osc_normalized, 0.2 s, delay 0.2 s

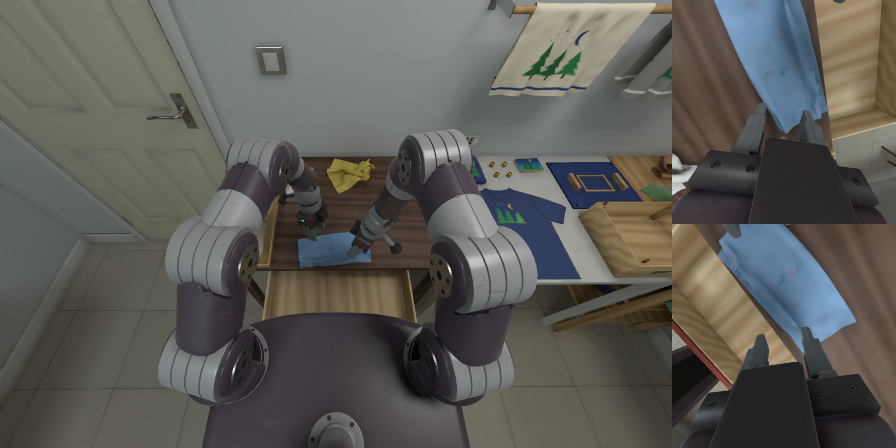R 407 -62 877, 5 28 -96, 90 -43 -8, 46. L 466 65 877, -11 -9 -99, -90 43 6, 46. Base. Head 0 57. Camera 13 0 1631, 54 0 -84, 0 -100 0

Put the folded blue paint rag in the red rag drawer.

[-0.015, 0.055, -0.005, -0.004, -0.047, -0.201, 0.02, 0.047, -0.037, -0.016, 0.000, -0.041, -0.189, 0.02, 0.000, 0.000, 0.000, 0.000, 0.000]
